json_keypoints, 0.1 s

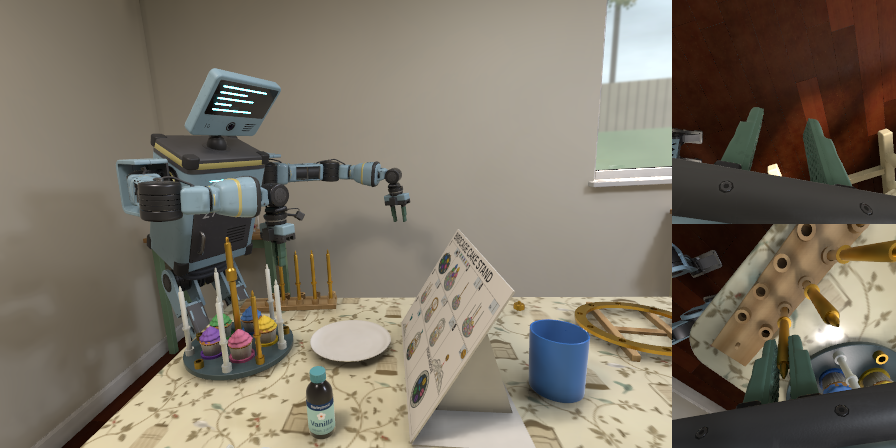R 442 -60 158, -1 1 -100, 100 -5 -1, 10. L 448 708 152, 8 9 -99, 100 -1 8, 40. Base. Camera 1247 -778 470, -61 77 -19, 79 61 -6
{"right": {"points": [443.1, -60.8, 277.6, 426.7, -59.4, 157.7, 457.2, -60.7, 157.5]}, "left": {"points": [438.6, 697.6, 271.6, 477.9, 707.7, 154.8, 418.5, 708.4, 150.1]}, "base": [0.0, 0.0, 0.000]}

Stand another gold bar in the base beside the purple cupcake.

{"right": {"points": [443.3, -60.7, 289.6, 431.8, -59.6, 169.7, 452.2, -60.5, 169.5]}, "base": [0.1, -0.1, 0.000]}
